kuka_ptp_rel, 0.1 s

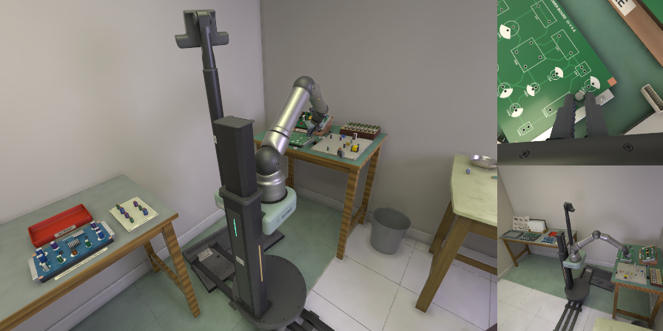R joints -1 46 7 80 31 40 103, 705 160 50, 25 44 -86, 87 -49 0, 11. Torso joints 465. Base. Camera -602 -510 607, 63 61 -47, 66 -75 -8

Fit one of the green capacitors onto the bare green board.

PTP_REL {A1 4.36, A2 0.32, A3 8.20, A4 4.73, A5 5.25, A6 -10.19, A7 -3.21}
GRIP(0.0)
SET_torso({t1 0.9})
